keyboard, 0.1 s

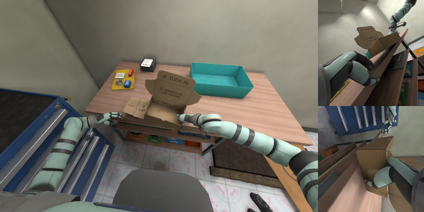R 133 550 332, 5 81 58, -97 -9 21, 5, tips 12 33 103, 18 50 105, 4 50 105. L -246 548 315, 60 78 20, -65 61 -45, 27, tips 12 -19 104, 18 -59 105, 4 -59 105. Base. Head 6 46. Camera 1369, -1 79 61, 100 1 0

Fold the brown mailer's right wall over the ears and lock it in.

R> x5 L> a5 f5 s1 i2
